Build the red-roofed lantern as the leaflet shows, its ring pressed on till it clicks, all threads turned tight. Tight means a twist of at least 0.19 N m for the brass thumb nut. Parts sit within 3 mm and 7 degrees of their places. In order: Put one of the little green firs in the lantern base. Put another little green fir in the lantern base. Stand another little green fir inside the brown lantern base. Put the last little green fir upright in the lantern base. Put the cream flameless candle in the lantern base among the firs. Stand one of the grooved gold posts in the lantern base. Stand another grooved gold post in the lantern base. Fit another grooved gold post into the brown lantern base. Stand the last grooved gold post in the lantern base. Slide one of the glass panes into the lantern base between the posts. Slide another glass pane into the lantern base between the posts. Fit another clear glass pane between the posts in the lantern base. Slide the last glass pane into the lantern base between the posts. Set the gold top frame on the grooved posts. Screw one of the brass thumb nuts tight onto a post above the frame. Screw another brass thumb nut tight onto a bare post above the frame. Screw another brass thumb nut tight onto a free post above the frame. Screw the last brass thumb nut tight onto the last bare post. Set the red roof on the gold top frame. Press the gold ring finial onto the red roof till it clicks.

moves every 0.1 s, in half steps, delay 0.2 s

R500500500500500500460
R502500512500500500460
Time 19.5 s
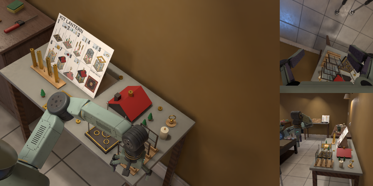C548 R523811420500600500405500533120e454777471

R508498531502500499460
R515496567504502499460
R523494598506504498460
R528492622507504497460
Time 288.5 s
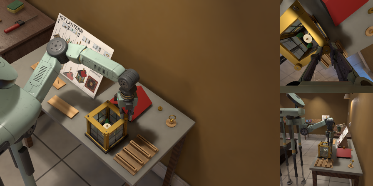C548 R518830505500600500598500521023e440776550

hold
R503500501500544500500
R503500501500588500500
R503500501500610500500e513540510
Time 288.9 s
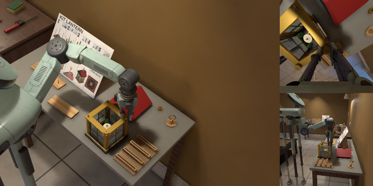C548 R518830505500600500598500519022e440776550

R503500501500614500500
R503500501500612500500
R503500501500612500500
R503500501500614500500e503508501
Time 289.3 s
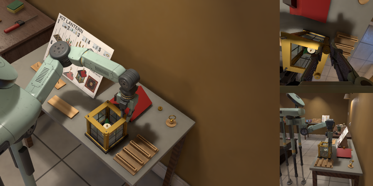C548 R518830505500600500584500446022e442783552

R503500501500614500500
R503500501500614500500
R503500501500612500500e497494499
R501500502500614500500
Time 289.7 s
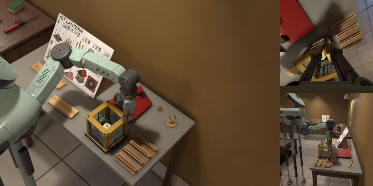C548 R518830505500600500522500402022e443786552

R501500502500612500500e500498500
R501500502500614500500e497492499
R503500501500612500500
R503500501500612500500e503508501
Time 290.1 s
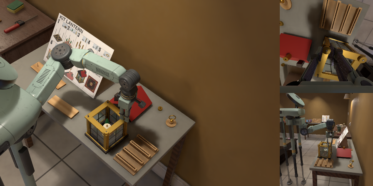C548 R518830505500600500445500417022e443786552

R501500502500614500500e499492498
R501500502500614500500
R501500502500612500500e502502499
R503500501500612500500e499494498
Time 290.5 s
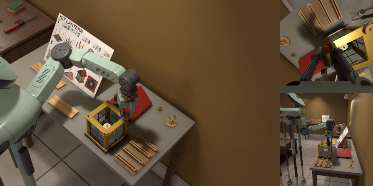C548 R518830505500600500402500480022e443786552

R503500501500614500500
R503500501502614499500e503506501
R503500501502614499500e496496501
R503500501500612500500
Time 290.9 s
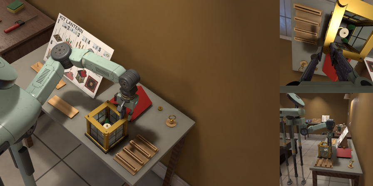C548 R518830505500600500417500555022e443786552

R503500501500614500500e502502499
R503500501499612498500e496492500
R503500501499604498500
R503500501499570498500
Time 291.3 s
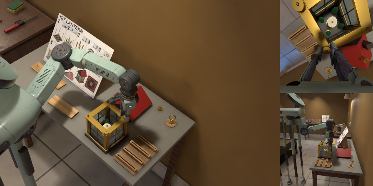C548 R518830505499600500480500598022e444787552

R503500501499528498500
hold
hold
R500500500500500500500
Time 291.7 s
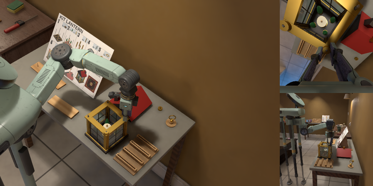C548 R518830505500600500520500598022e443787552

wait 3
R503500501500486500510
R503498501500468500509
R503498501502434499500
R500500500500404500500
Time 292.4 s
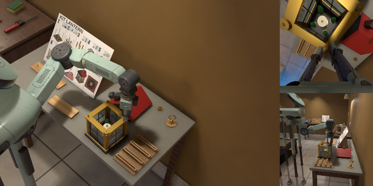C548 R518830505500600500514500599024e443787552

R500500500500386500500
R501500502499384498500
R501500502500382500500
R501500502500386500500
